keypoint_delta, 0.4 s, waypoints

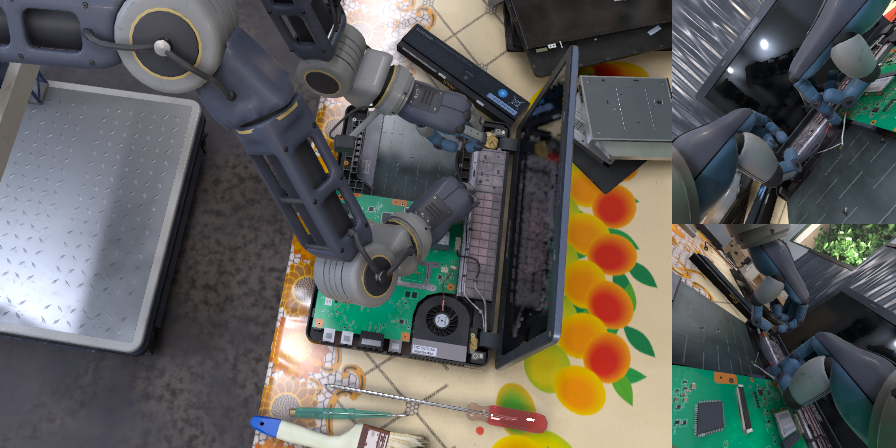R 134 909 358, 37 87 32, 66 -49 57, 0, tips 17 37 67, 14 40 104, 5 36 62, -8 34 56. L 149 892 425, 50 85 -18, -80 53 29, 5, tips 15 -27 90, 15 -52 92, 6 -37 62, -9 -34 56. Camera 936, -2 94 34, 100 2 0

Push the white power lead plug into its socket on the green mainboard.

R496496493502499505501498505t500500500i500500501m500500500r500500500 L500500500504498499496502501t500501500i500500500m500500499r500500500
